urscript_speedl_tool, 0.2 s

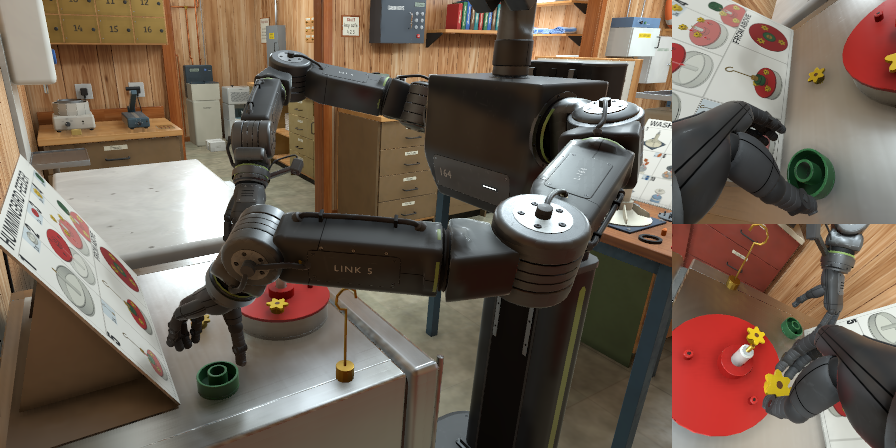R -134 336 758, 0 100 0, -2 0 -100, 27, tips 13 19 104, 17 59 105, 3 59 105, -11 53 102, -23 55 91. L -158 382 548, 0 100 0, 86 0 -52, 74, tips 12 4 104, 17 -83 106, 3 -83 106, -11 -83 102, -23 -83 88. Base. Camera 443, 0 35 94, 100 -1 0

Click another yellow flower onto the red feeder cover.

speedl(in_tool([0.001, -0.001, 0.039, 0.00, 0.00, 0.00]), a=5) # right
rq_move(216) # right
set_thumb([0.000, 0.000, 0.000]) # right
set_index([0.000, 0.000, 0.000]) # right
set_middle([0.000, 0.000, 0.000]) # right
set_ring([0.000, 0.000, 0.000]) # right
set_little([0.000, 0.000, 0.000]) # right
speedl(in_tool([-0.001, -0.001, 0.001, 0.00, 0.00, 0.00]), a=5) # left
rq_move(20) # left
set_thumb([0.000, 0.000, 0.000]) # left
set_index([0.000, 0.000, 0.000]) # left
set_middle([0.000, 0.000, 0.000]) # left
set_ring([0.000, 0.000, 0.000]) # left
set_little([0.000, 0.000, 0.000]) # left
set_base([0.000, 0.000, 0.00])
